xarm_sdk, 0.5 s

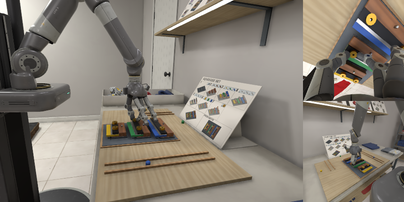R 503 4 73, 3 -3 -100, 60 -80 4, 19, tips 0 -22 176, 30 111 168, 0 20 178, -30 110 168. Base. Camera 448 -776 341, 16 96 -23, 99 -16 4
arm.set_servo_cartesian([502.5, 3.6, 72.9, 177.5, -0.3, 37.2])
arm.set_gripper_position(106)
arm.move_thumb(0.0, -22.4, 176.3)
arm.move_index(30.3, 110.7, 168.0)
arm.move_middle(0.0, 19.9, 177.8)
arm.move_ring(-30.3, 110.2, 167.9)
base.move(0.0, 0.0, 0.0)

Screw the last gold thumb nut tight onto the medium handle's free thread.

arm.set_servo_cartesian([503.3, 3.2, 72.0, 177.2, -0.2, -27.6])
arm.set_gripper_position(23)
arm.move_thumb(0.0, -18.3, 174.9)
arm.move_index(30.3, 111.3, 167.5)
arm.move_middle(0.0, 15.2, 176.2)
arm.move_ring(-30.3, 110.3, 167.8)
